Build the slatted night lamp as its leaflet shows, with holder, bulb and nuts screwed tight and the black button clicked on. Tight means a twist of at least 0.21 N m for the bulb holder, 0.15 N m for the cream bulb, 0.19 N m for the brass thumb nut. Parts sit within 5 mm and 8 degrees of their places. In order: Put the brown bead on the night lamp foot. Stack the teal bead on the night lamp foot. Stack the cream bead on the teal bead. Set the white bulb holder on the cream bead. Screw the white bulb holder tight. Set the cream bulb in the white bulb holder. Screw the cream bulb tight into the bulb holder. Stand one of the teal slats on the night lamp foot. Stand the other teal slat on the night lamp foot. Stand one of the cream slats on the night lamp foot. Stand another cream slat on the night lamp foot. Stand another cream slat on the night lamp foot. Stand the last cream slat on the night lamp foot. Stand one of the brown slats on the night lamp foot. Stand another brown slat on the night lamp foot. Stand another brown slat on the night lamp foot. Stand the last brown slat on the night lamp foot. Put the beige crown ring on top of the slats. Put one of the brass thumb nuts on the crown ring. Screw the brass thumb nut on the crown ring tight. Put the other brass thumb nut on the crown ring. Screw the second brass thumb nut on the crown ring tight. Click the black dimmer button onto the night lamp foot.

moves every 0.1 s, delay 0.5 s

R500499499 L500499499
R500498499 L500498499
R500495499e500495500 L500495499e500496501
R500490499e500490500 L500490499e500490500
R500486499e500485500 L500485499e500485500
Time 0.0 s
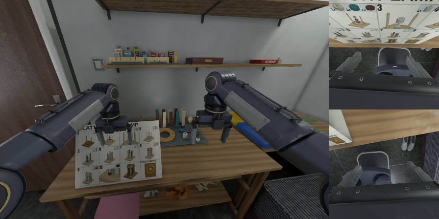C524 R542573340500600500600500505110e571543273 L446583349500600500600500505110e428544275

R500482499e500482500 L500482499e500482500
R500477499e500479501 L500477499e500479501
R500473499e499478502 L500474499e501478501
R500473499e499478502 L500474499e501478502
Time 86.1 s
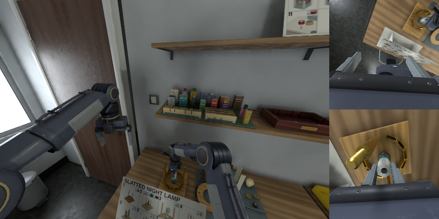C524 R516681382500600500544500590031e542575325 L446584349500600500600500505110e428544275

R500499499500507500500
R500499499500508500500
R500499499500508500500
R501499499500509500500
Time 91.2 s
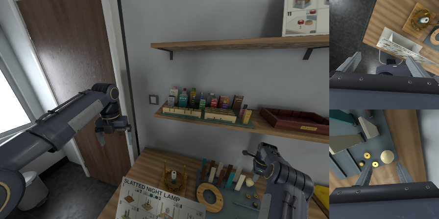C524 R646677374500600499557501582058e601596315 L446584349500600500600500505110e427544275

hold
hold
R498498499
hold
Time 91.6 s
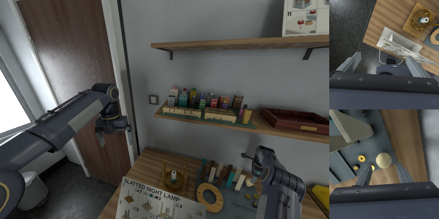C524 R646681375500600500557500582058e602597315 L446584349500600500600500505110e427544275

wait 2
R498512500
R497524500
R498526499
R499517499500500500478
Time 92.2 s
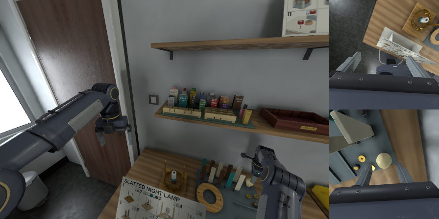C524 R646681375500600500557500582058e601597315 L446584349500600500600500505110e428544275

R499510499
R499504499
hold
hold
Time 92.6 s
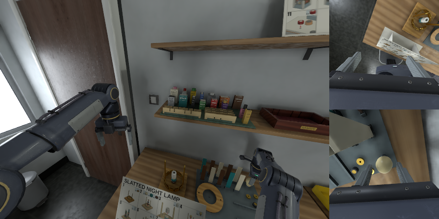C524 R645689375500600500557500582058e602601316 L446584349500600500600500505110e427544275

hold
hold
R500499499501500500490
hold
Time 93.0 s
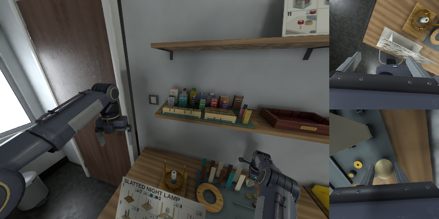C524 R645692375500600500557500582044e602603317 L446584349500600500600500505110e428544275

R499499499500500500500
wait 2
R499484499
R498470497500499500500
R493461490500495500500
R486464480500492500500
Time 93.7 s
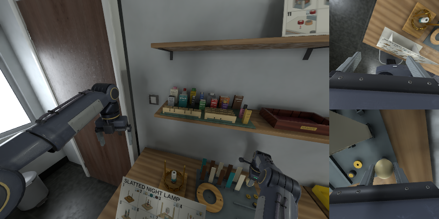C524 R646692375500600500557500582044e602603317 L446584349500600500600500505110e427544275

R479465470500490500500
R473469463500490500500e486444472
R468474461500489500500
R463478462500489500500
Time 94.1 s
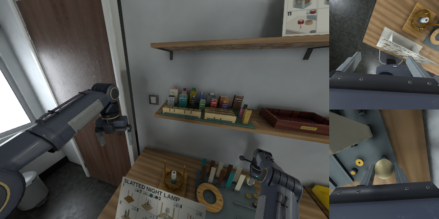C524 R645684374500600500556500583043e601595314 L446584349500600500600500505110e427544275

R457482469499489500500
R452483478499488501500
R447485489499488501500
R445488497500488500500
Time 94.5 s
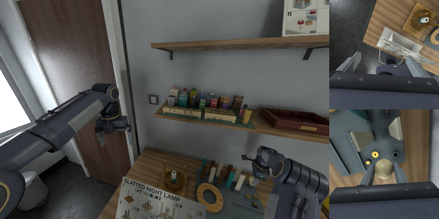C524 R636671362500600501544499590043e596572302 L446584349500600500600500505110e427544275

R443490503500488500500
R445490507500488500500
R446490508499488501500
R445490508500488501500
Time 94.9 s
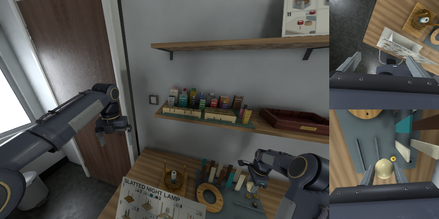C524 R618664351500600500528500596043e589558292 L446584349500600500600500505110e428544275

R445490507500488500500
R444489507500488500500
R446490507500488500500
R444490507500488501500
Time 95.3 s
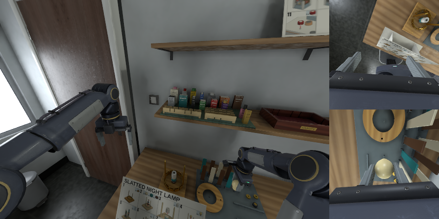C524 R594660352501600500510500599043e582554291 L446584349500600500600500505110e428544275

R444491506500488500500
R446491507500488500500
R447491509500488500500
R446491511500488501500
